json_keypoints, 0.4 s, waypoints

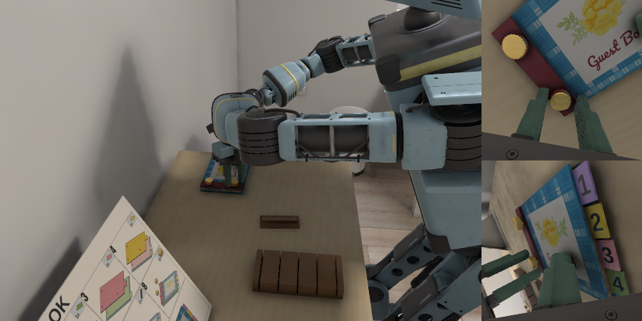R 521 -164 828, 12 82 -57, -7 -56 -82, 0. L 500 -52 838, 0 1 -100, -73 -68 -1, 31. Base. Camera 270 978 1537, 17 -84 -52, -98 -19 -2
{"right": {"points": [506.9, -261.6, 896.0, 521.9, -158.1, 836.4, 520.5, -169.3, 819.9]}, "left": {"points": [500.2, -53.6, 958.1, 481.7, -69.3, 837.8, 519.2, -34.5, 838.4]}, "base": [0.0, 0.0, 0.000]}

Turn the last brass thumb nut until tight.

{"right": {"points": [506.5, -260.9, 892.5, 521.1, -157.8, 832.1, 519.7, -169.2, 815.7]}, "left": {"points": [501.1, -53.1, 957.8, 501.7, -77.5, 837.5, 501.2, -26.3, 838.1]}, "base": [0.1, 0.0, 0.000]}
